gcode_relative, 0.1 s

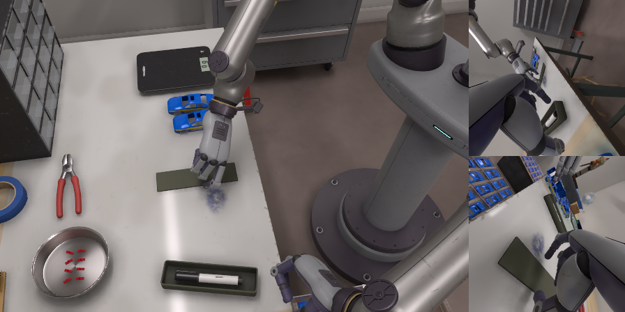R 684 -143 21, 45 -16 -88, 46 88 7, 33, tips 17 13 126, 26 89 127, 6 36 98, -11 30 88. L 706 197 67, 57 -31 -76, 39 92 -8, 41, tips 17 -8 137, 26 -94 139, 6 -37 99, -11 -31 88. Camera 905 373 828, -31 -51 -80, -85 52 0

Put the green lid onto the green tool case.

T1 G91 G1 X0.4 Y-0.2 Z-1.5 A0.0 B0.0 C0.0 S33.6
T2 G91 G1 X0.0 Y0.0 Z0.0 A0.0 B0.0 C0.0 S40.5
